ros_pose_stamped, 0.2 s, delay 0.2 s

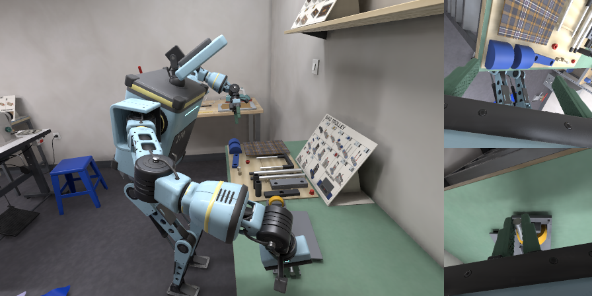R 601 -507 850, 23 27 -94, -95 -16 -27, 12. L 275 481 958, 20 -55 -81, 29 -76 58, 110. Base. Camera 561 -952 1403, -25 88 -40, 97 25 -7
right_pose: {position: {x: 0.6014, y: -0.5074, z: 0.8496}, orientation: {x: -0.760, y: 0.625, z: -0.001, w: 0.179}}
right_gripper: {position: 0.0124}
left_pose: {position: {x: 0.2754, y: 0.4810, z: 0.9576}, orientation: {x: 0.936, y: 0.171, z: 0.052, w: 0.302}}
left_gripper: {position: 0.1100}
base: {forward: 0.0000, left: 0.0000, turn_left: 0.000}

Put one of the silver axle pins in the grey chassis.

right_pose: {position: {x: 0.6025, y: -0.5108, z: 0.8471}, orientation: {x: -0.756, y: 0.630, z: 0.002, w: 0.177}}
right_gripper: {position: 0.0000}
left_pose: {position: {x: 0.2752, y: 0.4811, z: 0.9575}, orientation: {x: 0.936, y: 0.171, z: 0.052, w: 0.302}}
